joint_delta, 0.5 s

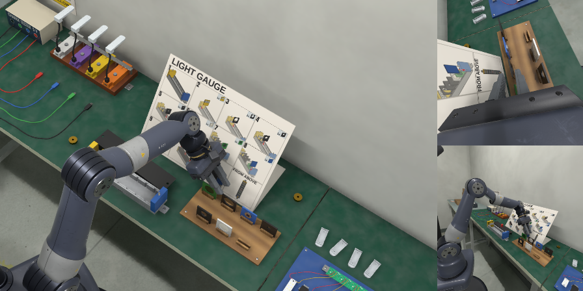R joints -16 30 74 -41 75 94, 575 0 91, 25 -59 -77, -92 -38 -1, 24. Torso joints 309. Base. Camera -32 -671 1536, 38 45 -81, 84 -54 9

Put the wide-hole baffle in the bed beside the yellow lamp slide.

R528520525489449510500 B500500500
